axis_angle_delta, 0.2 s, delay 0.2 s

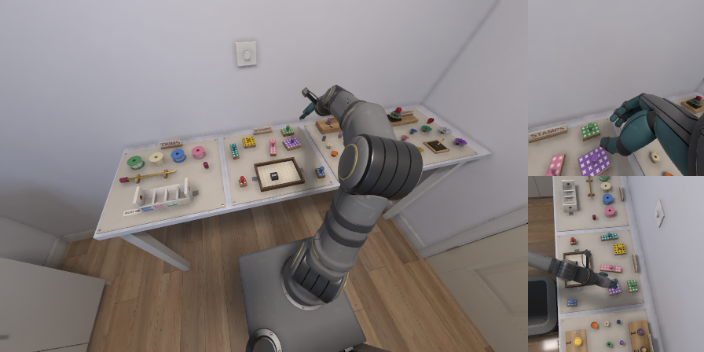R 584 -172 184, 42 41 -81, 69 -72 0, 28, tips 12 19 104, 18 60 105, 3 60 105. Camera 12 140 592, 60 -15 -79, -25 -97 0

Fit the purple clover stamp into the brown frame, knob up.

position: 0.0 0.0 -4.5; gripper: 2.9; thumb: 0.0 0.0 0.0; index: 0.0 0.1 0.0; middle: 0.0 0.0 0.0
